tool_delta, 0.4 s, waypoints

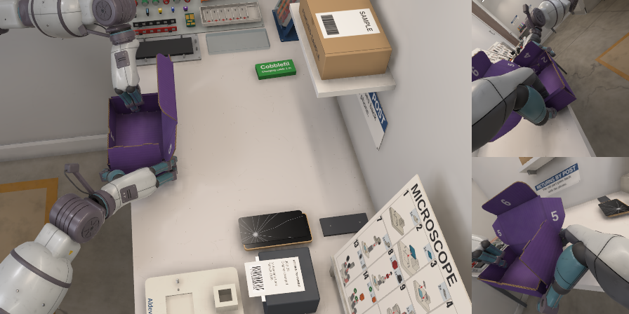R -235 1097 778, -9 57 81, 99 -3 12, 119, tips 16 -22 145, 29 143 145, 7 133 153. L -262 1095 986, 19 98 -1, -14 3 99, 0, tips 22 -45 152, 25 -70 154, 9 -56 78. Base. Camera 1132, 0 81 59, 100 0 0

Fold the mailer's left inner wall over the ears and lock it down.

R500501501500500500500t500501501i501500500m500500500 L501500512501500500500t502498500i500501499m500500501 B500500500
